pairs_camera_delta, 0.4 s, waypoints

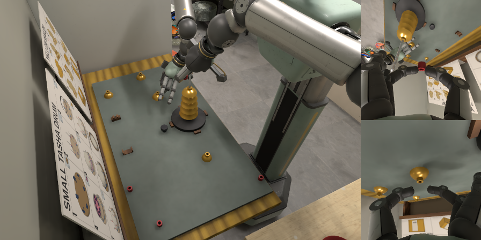R -87 -148 1124, -52 65 56, 13 71 -69, 25, tips 0 -22 129, 23 102 129, 0 20 131, -23 102 129. L 17 -145 786, -37 29 88, -67 58 -47, 11, tips 0 17 129, 23 -78 145, 0 -12 131, -23 -78 145. Base. Camera 1680, 0 -67 -74

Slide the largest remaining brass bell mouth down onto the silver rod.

R: position x=+0 y=+0 z=+0 grip=-1 index index_x=+0 index_y=+0 index_z=+0 middle middle_x=+0 middle_y=+0 middle_z=+0 ring ring_x=+0 ring_y=-1 ring_z=+1 | L: position x=+22 y=-86 z=+28 rotation rx=+0.2 ry=+8.1 rz=+8.8 grip=-11 thumb thumb_x=+0 thumb_y=-8 thumb_z=-4 index index_x=+0 index_y=+0 index_z=+0 middle middle_x=+0 middle_y=+12 middle_z=-7 ring ring_x=+0 ring_y=+0 ring_z=+0 | base forward=+0 left=+0 turn_left=+0.0
